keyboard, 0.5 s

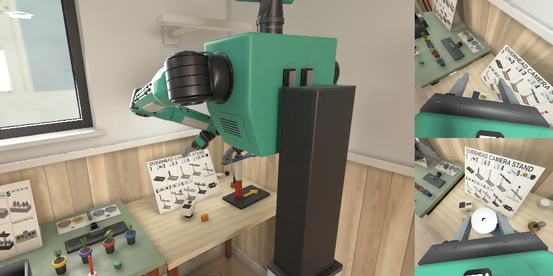R 96 446 1285, -69 70 17, 24 0 97, 57. L -115 394 1184, -75 65 13, 17 0 98, 69. Base. Camera 766, -1 26 96, 100 3 0

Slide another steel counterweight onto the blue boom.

R> f10 x10
